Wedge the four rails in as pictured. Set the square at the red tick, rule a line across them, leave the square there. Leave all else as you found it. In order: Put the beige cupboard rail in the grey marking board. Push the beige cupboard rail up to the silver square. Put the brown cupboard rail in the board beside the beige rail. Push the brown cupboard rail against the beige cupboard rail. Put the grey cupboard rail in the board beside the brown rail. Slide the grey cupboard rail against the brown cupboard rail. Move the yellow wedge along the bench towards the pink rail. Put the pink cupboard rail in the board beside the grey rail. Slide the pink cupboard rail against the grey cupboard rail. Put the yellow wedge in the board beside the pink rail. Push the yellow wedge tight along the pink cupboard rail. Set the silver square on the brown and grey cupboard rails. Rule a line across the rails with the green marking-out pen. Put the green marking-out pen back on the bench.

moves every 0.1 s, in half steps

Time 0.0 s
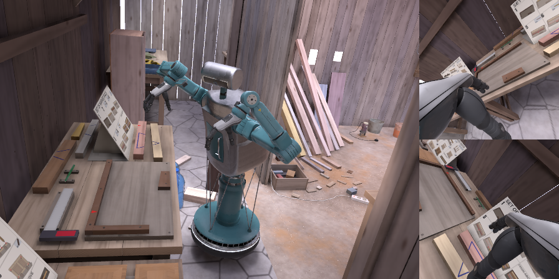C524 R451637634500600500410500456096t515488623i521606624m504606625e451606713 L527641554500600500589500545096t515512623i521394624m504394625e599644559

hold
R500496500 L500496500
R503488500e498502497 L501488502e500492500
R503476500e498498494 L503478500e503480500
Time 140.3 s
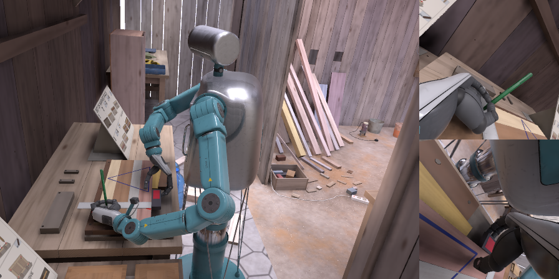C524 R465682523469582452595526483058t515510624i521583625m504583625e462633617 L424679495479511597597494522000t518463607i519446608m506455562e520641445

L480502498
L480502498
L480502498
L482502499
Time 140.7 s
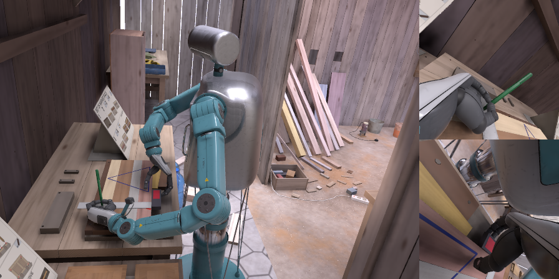C524 R465682523469582452595526483058t515510624i521583625m504583625e462633617 L420679494479511597597494522000t518463607i519446608m506455562e517641445

L482502499
L480502498
L480502498
L483502497
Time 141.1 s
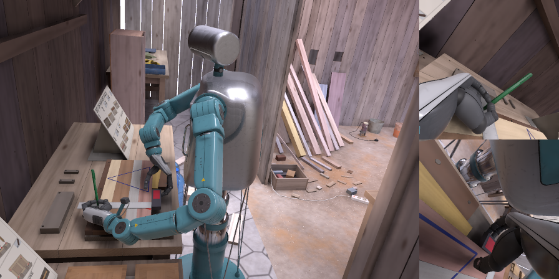C524 R465682523469582452595526483058t515510624i521583625m504583625e462633617 L417679494479511597597494522000t518463607i519446608m506455562e513642445

L487502499
L491502499
Rm501491498
hold
hold
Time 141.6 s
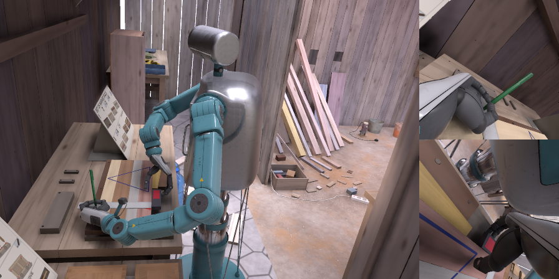C524 R465682523469582452595526483058t515510624i521583625m505583625e462633617 L415680493479511597597494522000t518463607i519446608m506455562e512642445

Rm500492499 L499496502
L499488502
L497480501500498500500
L495474504497494501500
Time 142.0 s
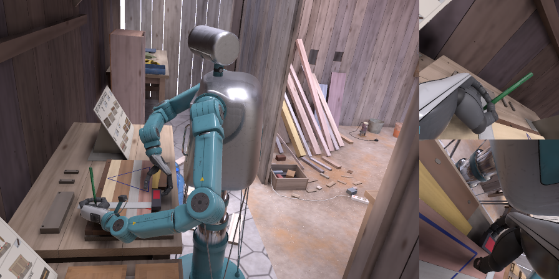C524 R465682523469582452595526483058t515510624i521583625m505584625e462633617 L415677494478511597597494523000t518463607i519446608m506455562e512641444

Ri500500501m499491499 L488472516491490499500
L479476529484484500500
L468486544475480499500
L458496557468482500500
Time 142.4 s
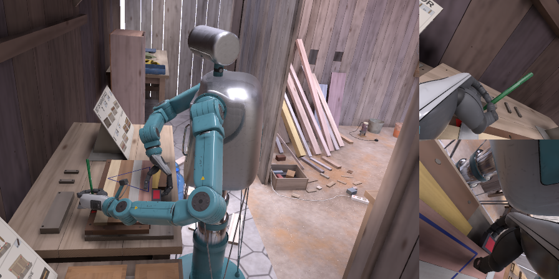C524 R465682523469582452595526483058t515510624i521584626m504584625e462633617 L410673501467525591594498535000t518463607i519446608m506455562e513639443

L451500564460488502500
L447502564453492505500
L447502564449498508500
L447504564448502510500
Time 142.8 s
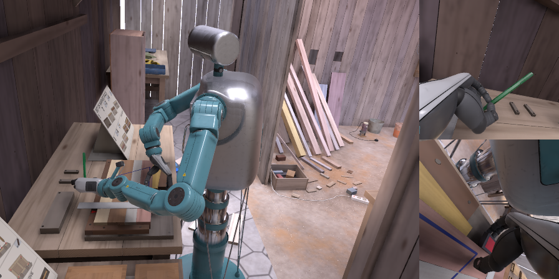C524 R465682523469582452595526483058t515510624i521584626m504584625e462633617 L398674515461552576592516536000t518463607i519446608m506455562e497638443

L446504561448502510500
L445506563450502506500
Rm500491499 L443506567454502499500
L441506567459504490500e401492561
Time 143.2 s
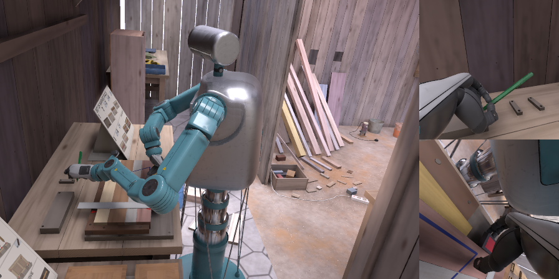C524 R465682523469582452595526483058t515510624i521584626m504584625e462633617 L386677528461574554592529527000t518463607i519446608m506455562e477639452

L439506566464506479500
L435506564466508471500
L437510565469512466500
L442514561472514465500t501481487
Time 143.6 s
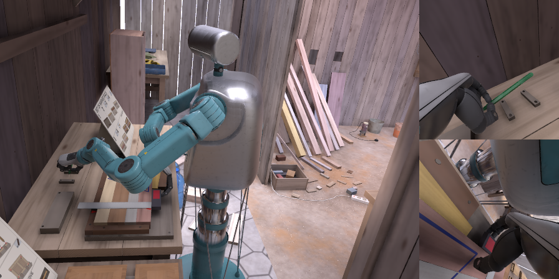C524 R465682523469582452595526483058t515510624i521584626m504584625e462633617 L374680541483592536598513514000t518463607i519446608m506455562e455634468

L453522549475512472500
L465532537481510480500
L478542522489506487500
L488546509494502494500
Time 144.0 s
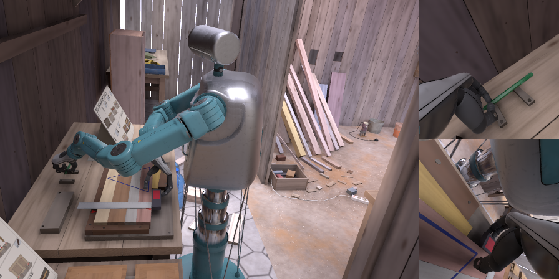C524 R465682523469582452595526483058t515510624i521584626m504584625e462633617 L368687548498597525600500507000t518463607i519446608m506455562e445630485

L495542501
L499536502
L500528500
L500520500
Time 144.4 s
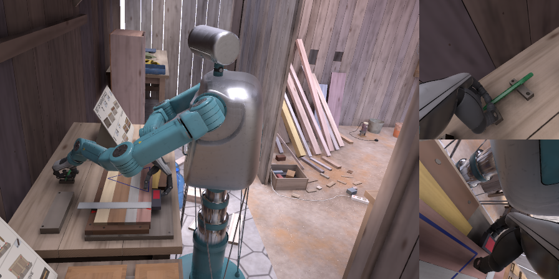C524 R465682523469582452595526483058t515510624i521584626m504584625e462633617 L367694548498597524600500508000t518463607i519446608m506455562e446632489

L498512499
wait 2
L500502500
hold
Rm501490498
Lt501485491i503514490
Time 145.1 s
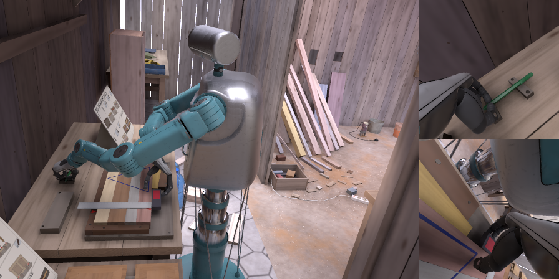C524 R465682523469582452595526483058t515510624i521584626m504584625e462633617 L367695548498597524600501508000t518463607i519446608m506455562e446633490

Lt500495497i501505497
Rm500491499 Lt500501500i500499500
Lt500502500
Lt500502500i500498500
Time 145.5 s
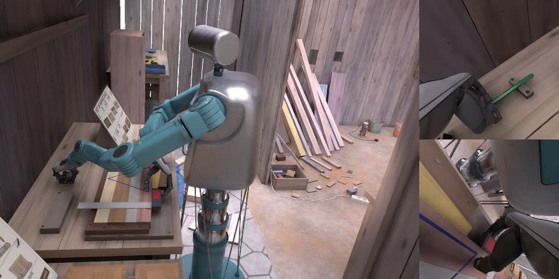C524 R465682523469582452595526483058t515510624i521584626m505583625e462633617 L367695548497597524600501508000t518464607i519445608m506455562e446633490

Lt500503500i500497500
Lt500506500i499493500m500500502
Rm499491499 Lt500507501i499491500m500501506
Lm500501509
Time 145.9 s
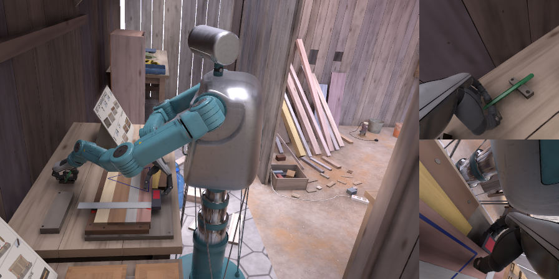C524 R465682523469582452595526483058t515510624i521584626m504584625e462633617 L367695548498597524600501508009t518470607i518437608m506456566e446633490

Lt499502500m500501507
Lt500500499m500500506
hold
Lt500500499
Lm500500501
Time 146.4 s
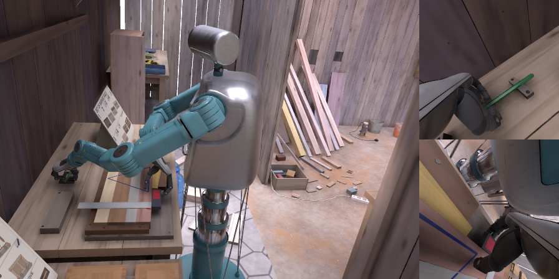C524 R465682523469582452595526483058t515510624i521584626m504584625e462633617 L367695548498597524600501508010t518471606i518435608m506457574e446633490

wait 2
R496500500 L497496501
R500498500 L497486501
R503490502m500491499 L500470500e492484486
R506476506 L501454498t499503500i499498499
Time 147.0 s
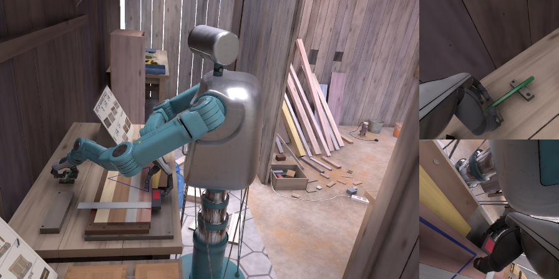C524 R466682523469582452595526483057t515510624i521583626m504581625e462633618 L367692548497597525600501508011t518471606i518435608m506457574e445631488

R506458510 L507440492t499508500i499492499
R503444515501500498500m500497499 L515430486t497513502i498487500
R496442528505502496500m500505500 L533434466t497514508i498483509
R488446541508502493500t500499500i500501499m500509501 L551444451t498512508
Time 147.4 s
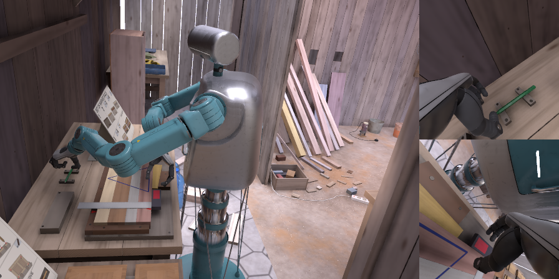C524 R466671527469583453595525482054t515510624i521583626m504576624e459629621 L371678544497597524600501508028t515483609i516422610m506457574e446627479

R479454561512502491500t500497500i500503499m500510501 L565452438
R471460575516504488500m500507501 L574456432t500504503e538474406
R467464582519504488500i500502500 L571460432
R467466582520504486500 L565466438t501501501
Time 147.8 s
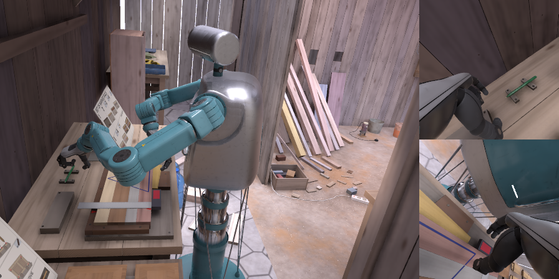C524 R460662542475589463596520482063t515508624i521586625m504586625e456622630 L386668531497597524600502508039t514490615i515415616m506457574e454622460

R469470579517504487500 L549474454
R471474571516504488500 L530484471
R477480552512502491500 L512492486
R487488531507500495500
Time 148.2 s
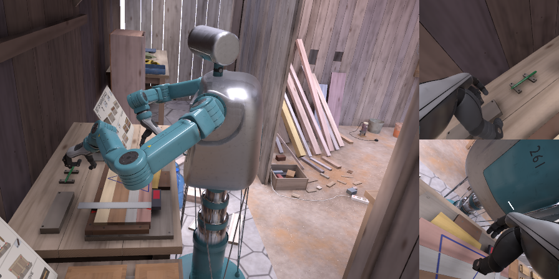C524 R455657557482595473597514482063t515508624i521586625m504586626e456617638 L393664524497597524600501508040t516491616i515415616m506457574e459619452

R495494513504500498500 L501502498
R498498503
hold
hold
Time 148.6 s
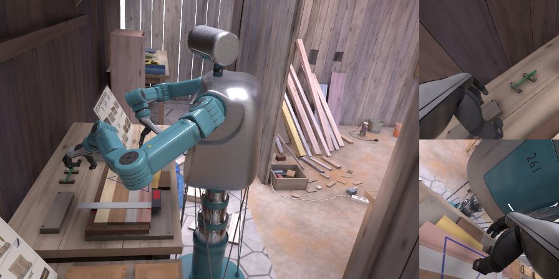C524 R454656559483595475598513482063t515508624i521586625m504586626e456616639 L393664523497597524600501508040t516491616i515415616m506457574e459619451

hold
hold
hold
hold
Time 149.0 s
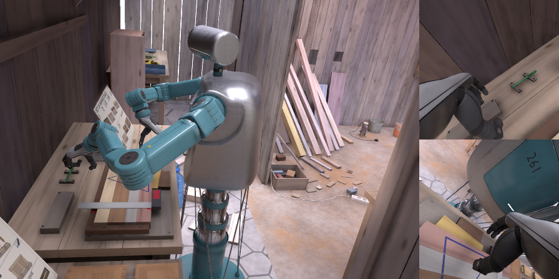C524 R454656559483595475598513482063t515508624i521586625m504586626e455616639 L393664523498597524600501508040t516491616i515415616m506457574e459619451

hold
hold
hold
hold
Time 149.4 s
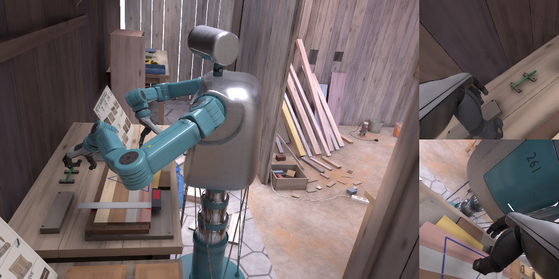C524 R454656559483595475598513482063t515508624i521586625m504586626e455616639 L393664523498597524600501508040t516491616i515415616m506457574e459619451

done
